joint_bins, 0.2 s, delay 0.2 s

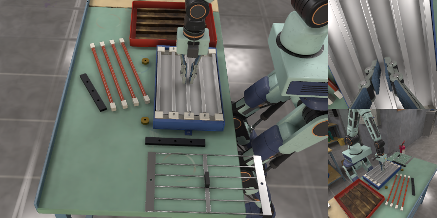R joints -15 24 -7 132 8 24 91, 379 52 50, 0 0 -100, -100 -1 0, 11. Torso joints 329. Base. Camera 476 982 941, -2 -66 -75, -100 -2 4

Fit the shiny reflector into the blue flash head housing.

129 131 129 128 129 125 127 0 128 128 128 128
